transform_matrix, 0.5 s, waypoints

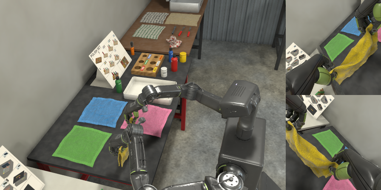R 594 -99 155, 0 0 -100, 96 29 0, 0, tips 21 45 122, 27 60 126, 4 52 123, -13 52 122, -28 54 110. L 567 107 155, 0 0 -100, -99 12 0, 1, tips 17 -44 122, 21 -62 126, 3 -59 125, -13 -54 122, -28 -56 109. Base. Camera 73 888 1206, 32 -72 -61, -93 -37 -6
right matrix: -0.294 0.956 0.000 0.594 0.956 0.294 0.000 -0.099 0.000 0.000 -1.000 0.155; gripper: 0.000; thumb: 0.021 0.045 0.122; index: 0.027 0.060 0.126; middle: 0.004 0.052 0.123; ring: -0.013 0.052 0.122; little: -0.028 0.054 0.110
left matrix: -0.124 -0.992 0.000 0.567 -0.992 0.124 -0.002 0.107 0.002 0.000 -1.000 0.155; gripper: 0.001; thumb: 0.017 -0.044 0.122; index: 0.021 -0.062 0.126; middle: 0.003 -0.059 0.125; ring: -0.013 -0.054 0.122; little: -0.028 -0.056 0.109
base: 0.000 0.000 0.000

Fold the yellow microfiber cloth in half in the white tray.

right matrix: -0.295 0.956 -0.001 0.579 0.956 0.295 0.001 -0.062 0.001 0.000 -1.000 0.156; thumb: 0.020 0.071 0.108; index: 0.019 0.039 0.118; middle: 0.004 0.049 0.121; ring: -0.013 0.051 0.122
left matrix: -0.124 -0.992 -0.002 0.552 -0.992 0.124 -0.001 0.145 0.001 0.002 -1.000 0.156; gripper: 0.000; thumb: 0.019 -0.070 0.108; index: 0.020 -0.040 0.118; middle: 0.004 -0.052 0.121; ring: -0.013 -0.055 0.122
base: 0.013 -0.034 0.000
